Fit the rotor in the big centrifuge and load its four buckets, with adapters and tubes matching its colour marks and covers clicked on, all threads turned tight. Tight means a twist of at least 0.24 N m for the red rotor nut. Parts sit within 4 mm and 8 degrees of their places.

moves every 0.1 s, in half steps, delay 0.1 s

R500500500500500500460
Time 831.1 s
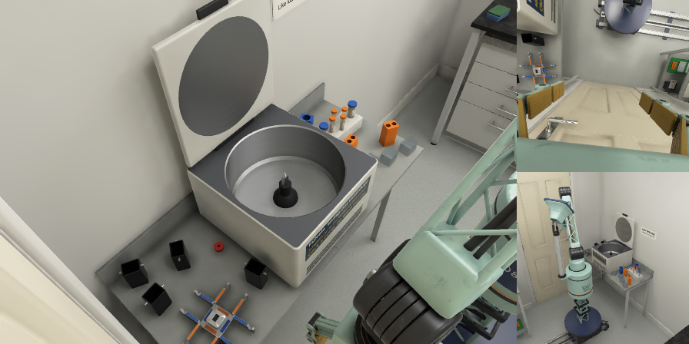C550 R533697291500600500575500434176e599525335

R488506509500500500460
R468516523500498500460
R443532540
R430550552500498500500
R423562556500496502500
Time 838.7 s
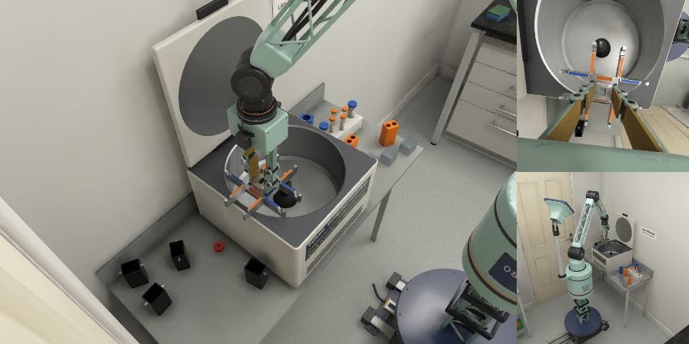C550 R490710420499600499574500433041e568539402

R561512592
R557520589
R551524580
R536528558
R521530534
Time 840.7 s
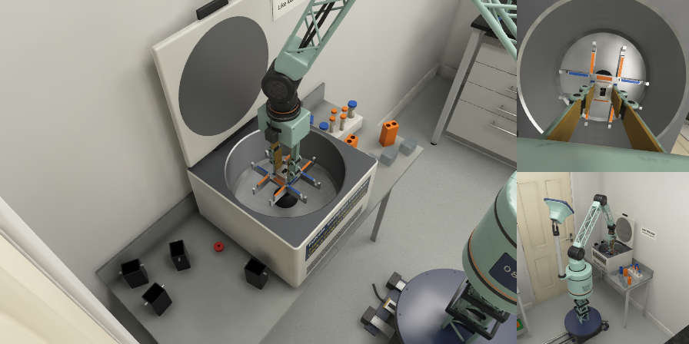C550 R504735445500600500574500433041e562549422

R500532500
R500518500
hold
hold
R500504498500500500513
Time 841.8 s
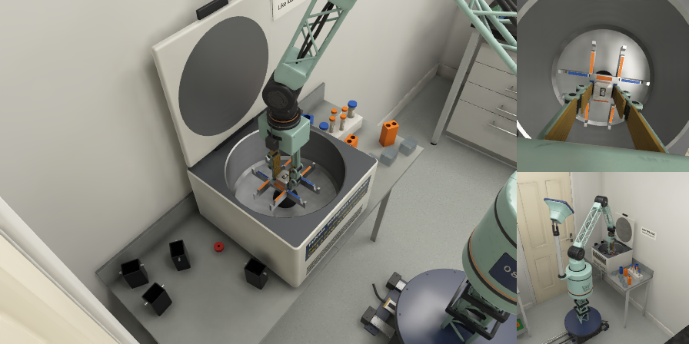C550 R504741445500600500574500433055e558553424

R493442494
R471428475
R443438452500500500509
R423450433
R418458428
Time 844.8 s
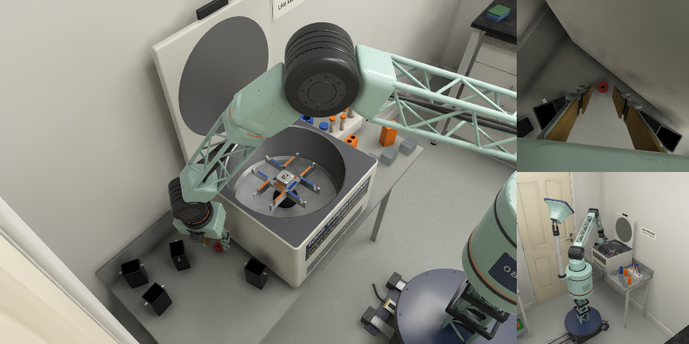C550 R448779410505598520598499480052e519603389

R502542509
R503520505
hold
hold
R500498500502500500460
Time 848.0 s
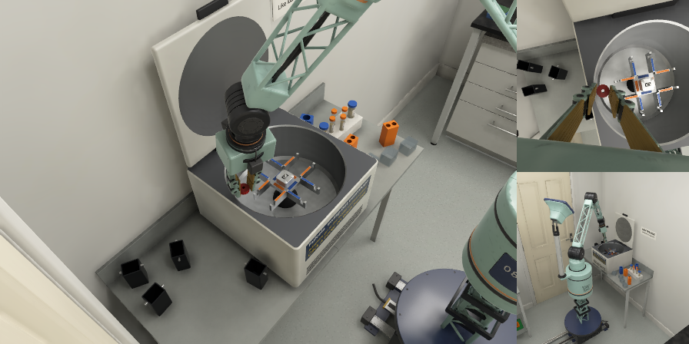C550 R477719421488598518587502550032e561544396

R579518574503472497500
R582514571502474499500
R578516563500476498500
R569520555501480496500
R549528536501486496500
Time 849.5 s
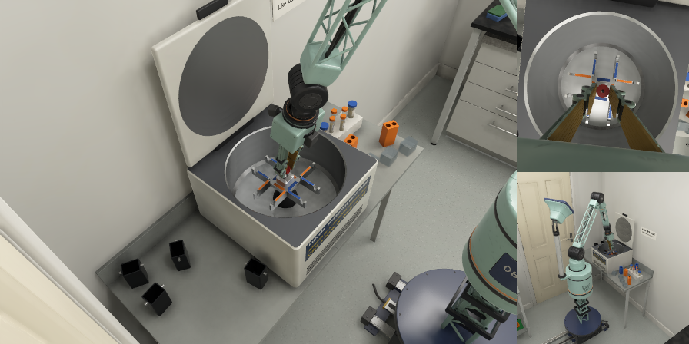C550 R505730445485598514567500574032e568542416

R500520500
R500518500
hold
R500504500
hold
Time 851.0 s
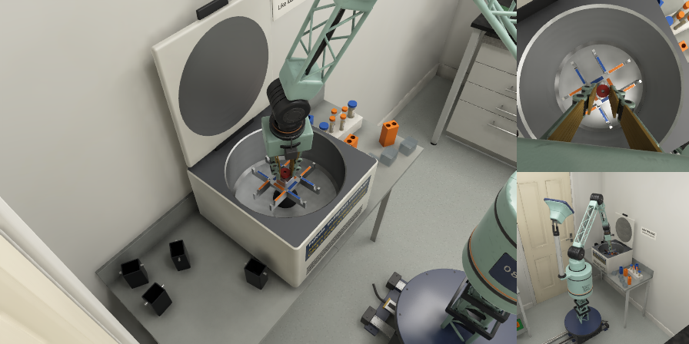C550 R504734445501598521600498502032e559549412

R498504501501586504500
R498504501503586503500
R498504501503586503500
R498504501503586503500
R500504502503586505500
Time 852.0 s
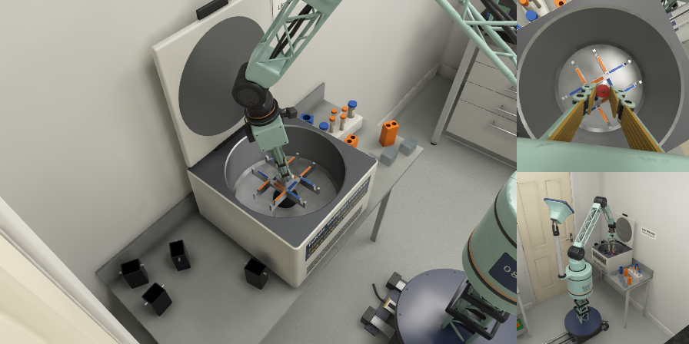C550 R504734445521598501512498401032e554557421

R500504502504586501500
R500504502504586499500
R500504500504586499500
R502504500502586499500
R502504500502588499500
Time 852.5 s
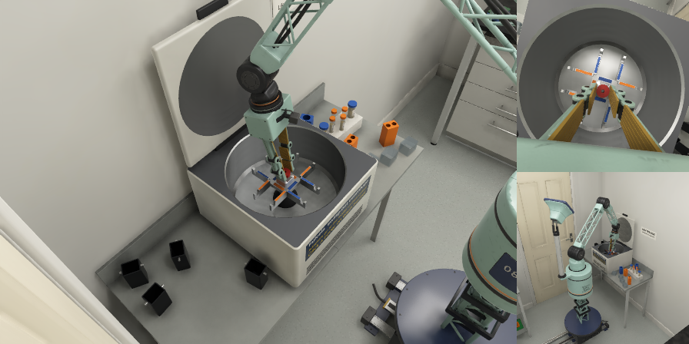C550 R504734446516598486439499421032e557558429

R502504500501588496500
R502504500501586496500
R502502500500586498500
R500502500501586496500
R500502498501586496500
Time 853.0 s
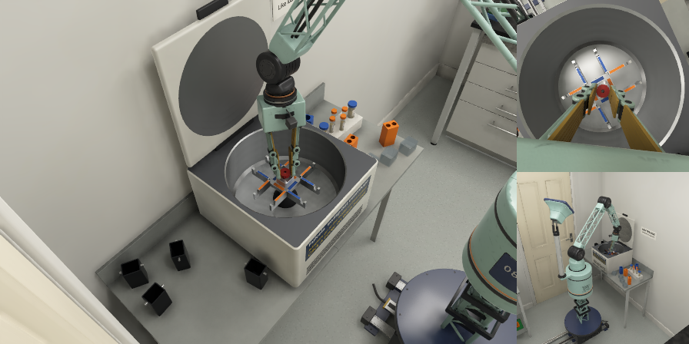C550 R505734446499598479400498495032e564553435

R500502498499586496500
R500502498499586496500
R500502498499584496500
R500502498499584496500
R500502498497584497500
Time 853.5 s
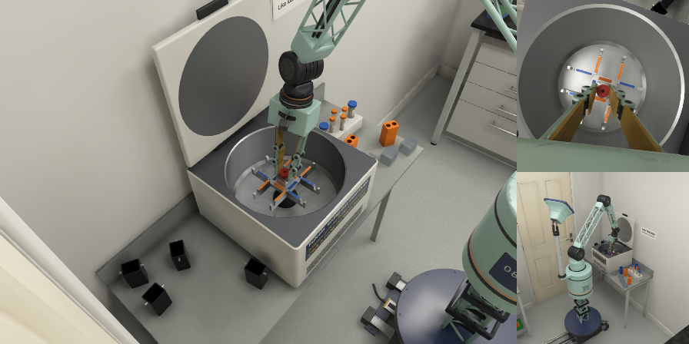C550 R505734446486598484421498561032e568548433

R500502498497582497500
R499502498497576497500
R499502498497564497500
R499502498496552499500
R498502500496546501500
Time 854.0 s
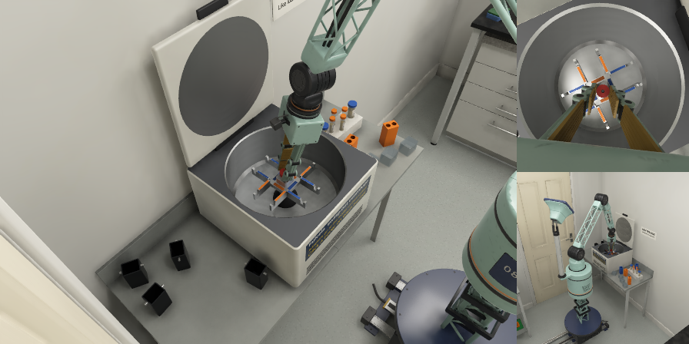C550 R505734445479598498484499599032e569544426

R498502500498538500500
R498502500498520501500
hold
hold
R500502500498500500513
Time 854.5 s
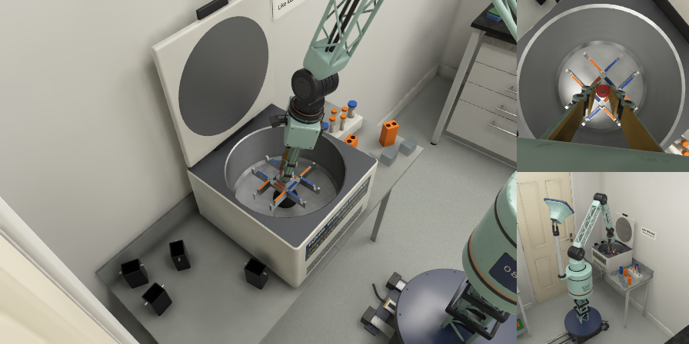C550 R505734445479598502505499600032e569544424

hold
hold
R498500500
hold
R499500498499498494500
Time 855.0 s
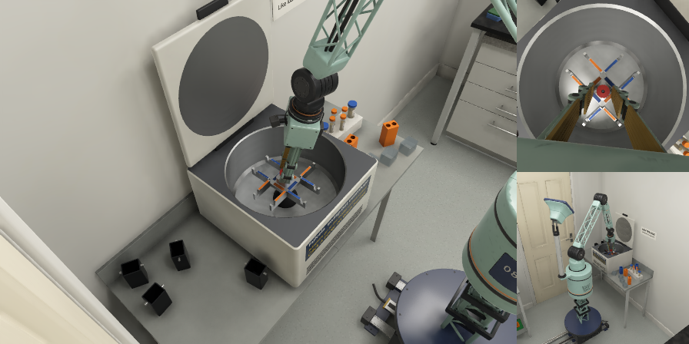C550 R505734445479598501506500600046e568544425

R498500500499496487500
R496500501500494484500
R500502502500492482500
R498500500500490475500
R496498501502480476500
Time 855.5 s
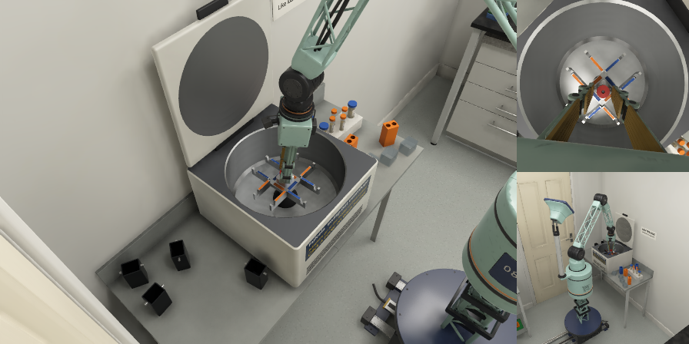C550 R505734445489599500501500600046e566546424

R495500503503452486500
R500500500501428496500
R502500500500418500500
R500500500500418500500
R500500500500418500500
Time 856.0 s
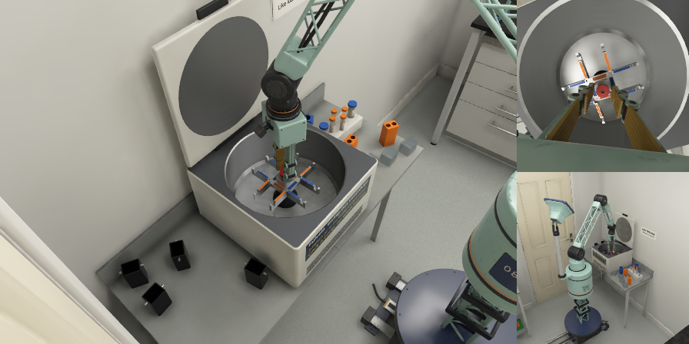C550 R504734445500600500456500590046e562549423

R500500500500418500500
R500500500500418502500
R500500500500418502500
R500500500500418500500
R500500500500418500500
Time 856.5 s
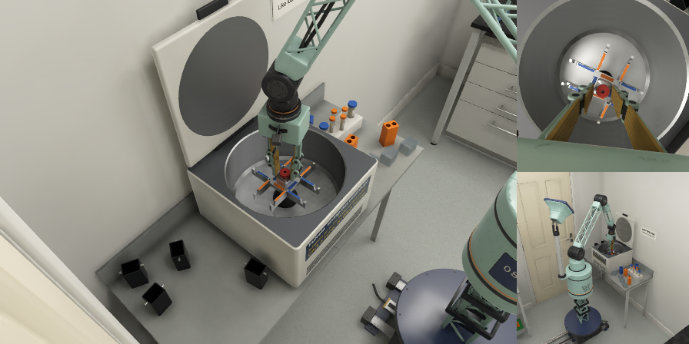C550 R505734445500600500404500528045e562549423

R500500500500418500500
R500500500500418500500
R498500500500418500500
R500500500500418500500
R502500500500418500500
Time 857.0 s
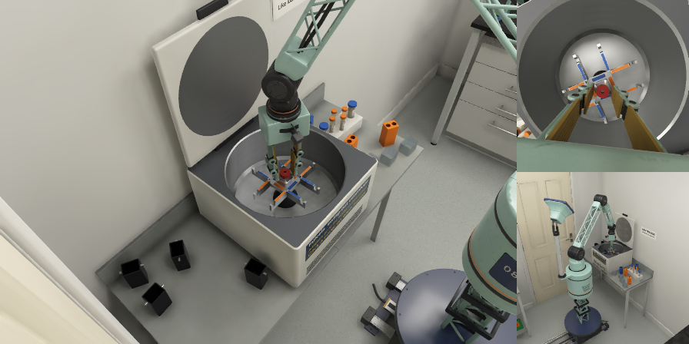C550 R504734445500600500407500462046e562549423

R500500500500418500500
R500500500500418500500
R500500500500418500500
R500500500500418500500
R500500500500418500500
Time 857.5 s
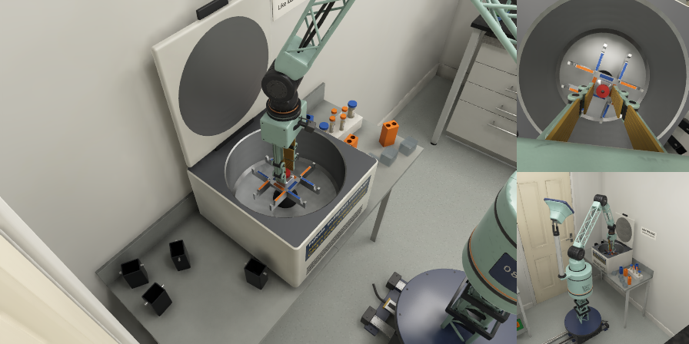C550 R505734445500600500458500409046e562549423

R500500500500418500500
R500500500500418500500
R500500500500418500500
R500500500500418500500
R500500500500418500500
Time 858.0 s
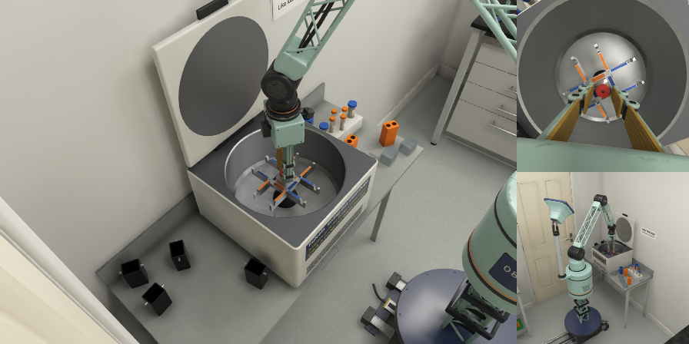C550 R504734445500600500531500405045e562549423

R500500500500418500500
R500500500500418500500
R500500500500418500500
R500500500500418500500
R500500500500418502500
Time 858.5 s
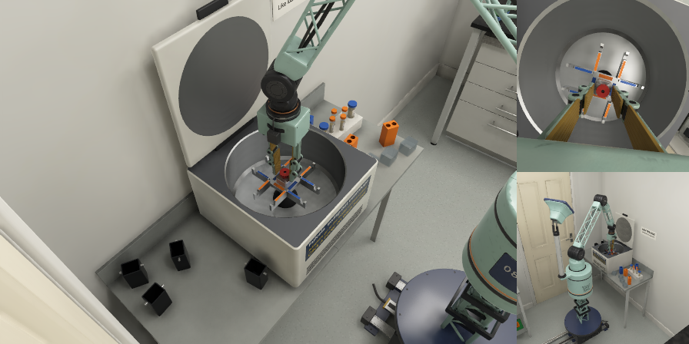C550 R504734445500600500588500452045e562549423

R500500500500418502500
R500500500500430500500
R500500500500462500500
R500500500500488500500
hold
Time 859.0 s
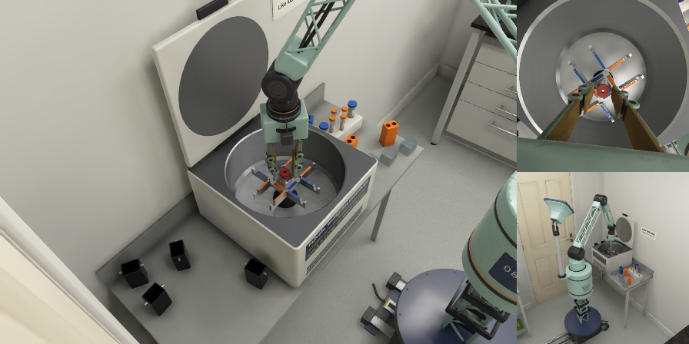C550 R504734445500600500599500512046e562549423

R500500500500502500460
R500500500500502500460
R500500500500500500460
R500500500500500500460
R500500500500500500490
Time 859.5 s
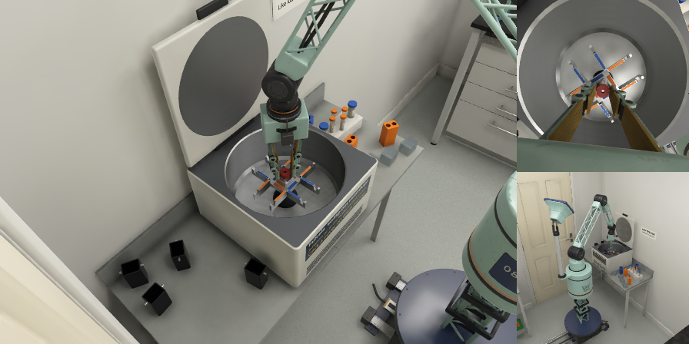C550 R505734445500600500599500512032e562549423

R500500500500500500490
R500500500500514500490
R500500500500546500500
R500500500500572500500
R500500500500584500500
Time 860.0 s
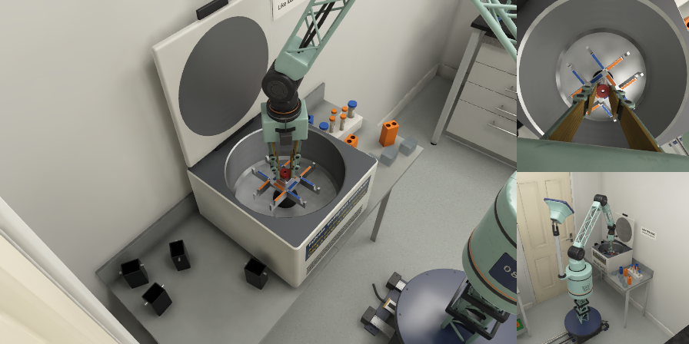C550 R505734445500600500600500491032e562549423

R500500500500586500500
R500500500500586500500
R500500500500584500500
R500500500500584500500
R500500500500586500500
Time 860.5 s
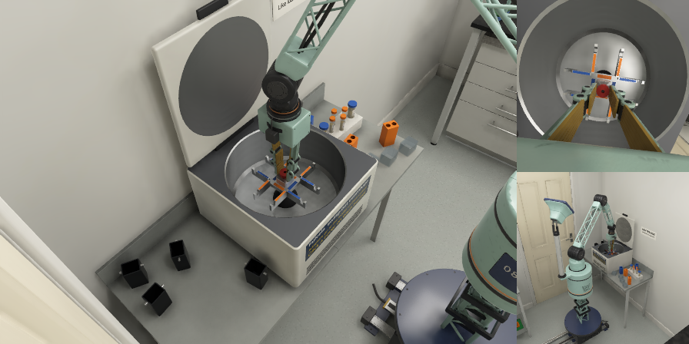C550 R504734445500600500571500429032e562549423

R500500500500586500500
R500500500500586500500
R500500500500586500500
R500500500500586500500
R500500500500586500500
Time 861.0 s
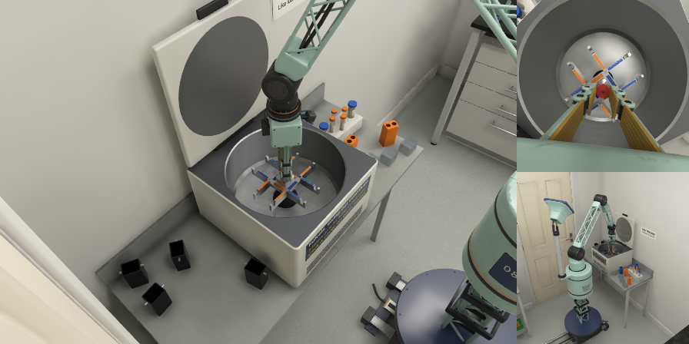C550 R504734445500600500500500400032e562549423

R500500500500584500500
R500500500500586500500
R500498500500586500500
R500498500500586500500
R500498500500586500500
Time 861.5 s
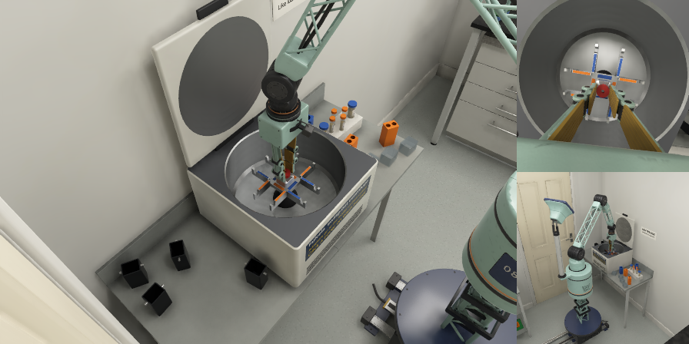C550 R504734445500600500430500429032e562549423

R500498500500584500500
R500498500500584500500
R500498500500586500500
R500498500500586502500
R500498500500586500500
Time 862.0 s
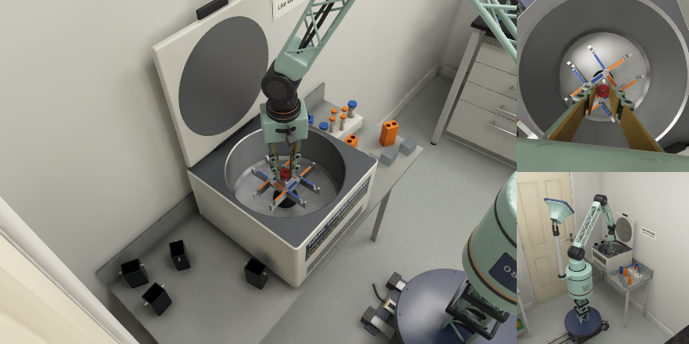C550 R505734445500600500400500499032e562549423

R500498500500586500500
R500498500500586502500
R498498500500586500500
R498498500500584500500
R498498500500584502500
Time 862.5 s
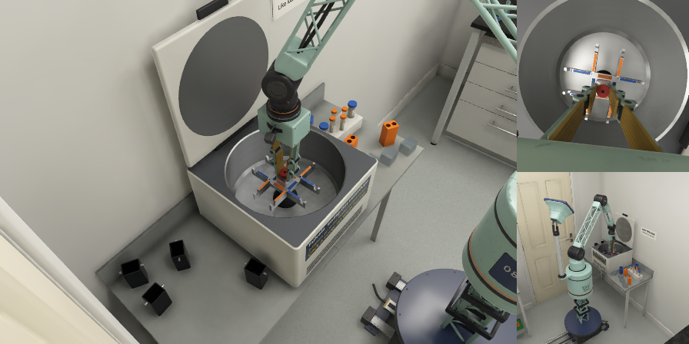C550 R505734445500600500428500570032e562549423

R500498500500586502500
R498498500500586500500
R498498500500586500500
R498498500500574502500
R498498500500542502500
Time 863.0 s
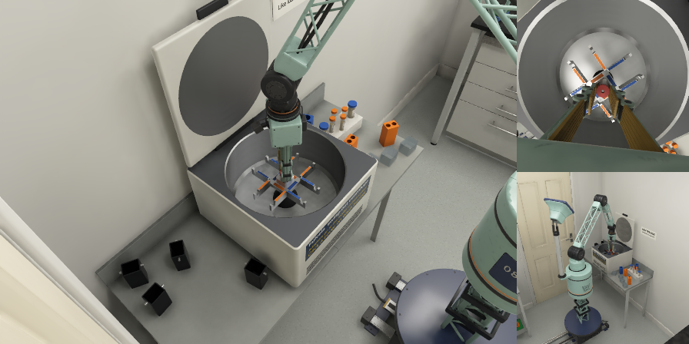C550 R505734445501600500497500600032e562549423

hold
hold
R498498500500498500514
hold
hold
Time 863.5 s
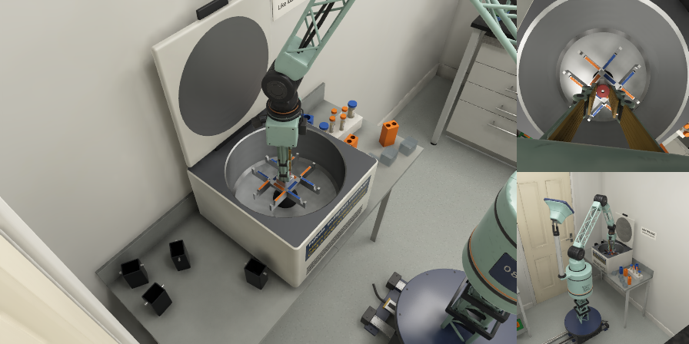C550 R504734445500600500516500599038e562549423

R502500500
hold
R500502500500492500500
R500502500500482500500
R500502500500460500500
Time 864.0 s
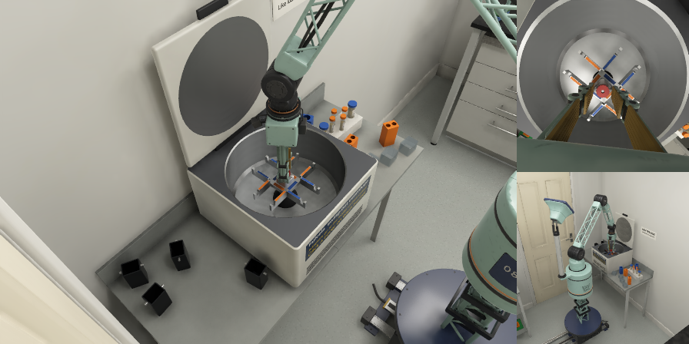C550 R504734445500600500514500599046e562549423

R500500500500434500500
R500500500500418500500
R500500500500416500500
R500500500500416500500
R500500500500416500500
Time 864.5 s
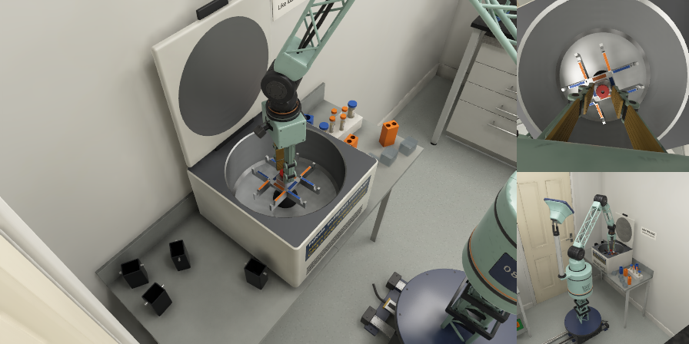C550 R504734445500600500458500591046e562550423

R500500500500416500500
R500500500500416500500
R500500500500416500500
R500500500500416500500
R500500500500416500500
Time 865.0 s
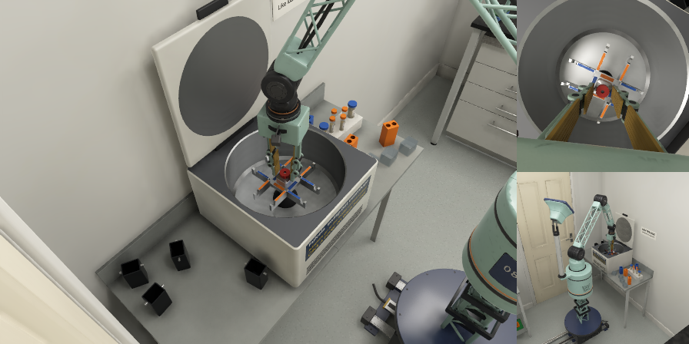C550 R504734445500600500407500536046e562549423

R500500500500416500500
R500500500500416500500
R500500500500416500500
R500500500500416500500
R500500500500416500500
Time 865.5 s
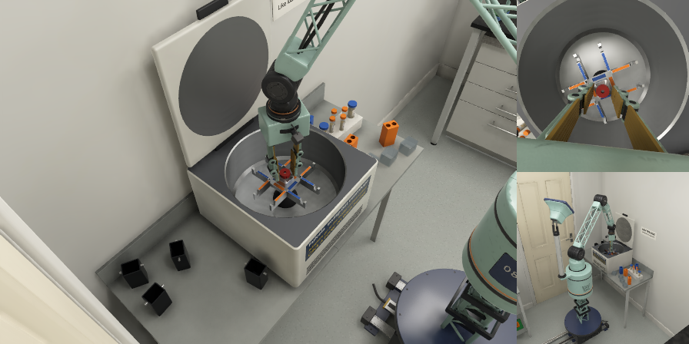C550 R504734445500600500408500461046e562549423

R500500500500416500500
R500500500500416500500
R500500500500418500500
R500500500500418500500
R500500500500416500500
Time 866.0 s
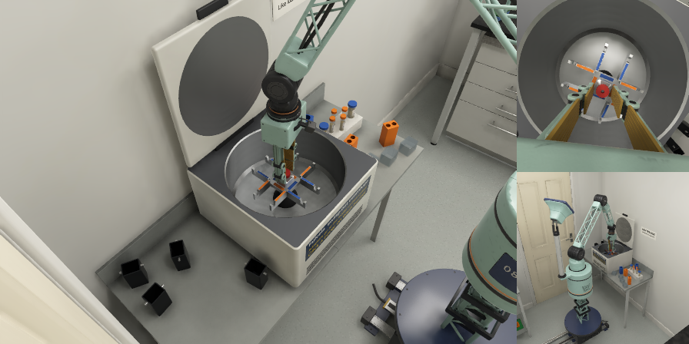C550 R504735445500600500461500408046e562549423

R500500500500416500500
R500500500500416500500
R500500500500416500500
R500500500500416500500
R500500500500416500500
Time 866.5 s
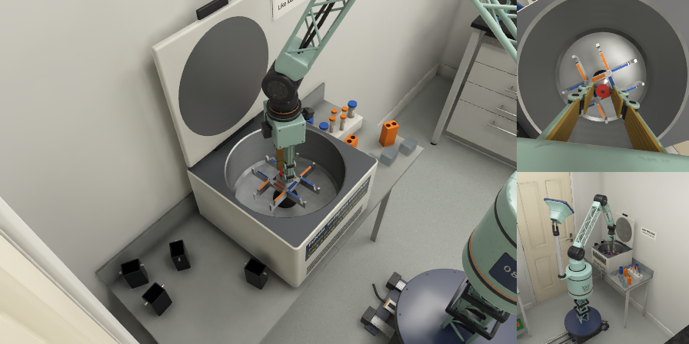C550 R504735445500600500542500409046e562549423

R500500500500416500500
R500500500500416500500
R500500500500416500500
R500500500500416500500
R500500500500416500500
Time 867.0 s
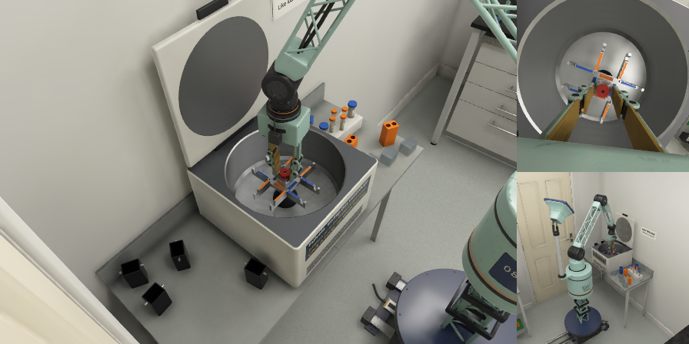C550 R504735445500600500590500457046e562549423

R500500500500418500500
R500500500500444500500
R500500500500476500500
hold
R500498500500500500460
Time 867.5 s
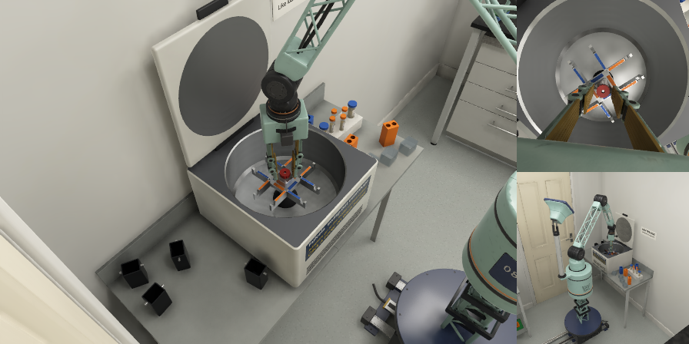C550 R504735445500600500599500513046e562549423

R500498500500502500460
R500500500500502500460
R500502500500500500460
hold
hold
